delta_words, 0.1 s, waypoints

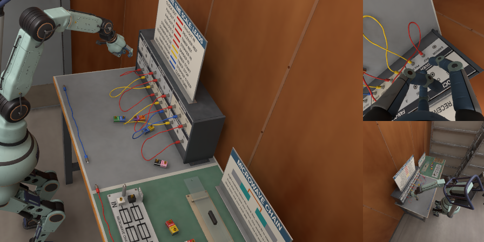R -92 1218 1727, 42 83 37, 53 -56 63, 31, tips 0 28 102, 18 11 147, -19 11 146. Base. Camera 1418, 11 68 72, 99 -16 0

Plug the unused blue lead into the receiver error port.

R left 22 down 1 near 7 tipnear 2 ccw 5 tipleft 1 open 1t500500500i501500500m500499500 B500500500
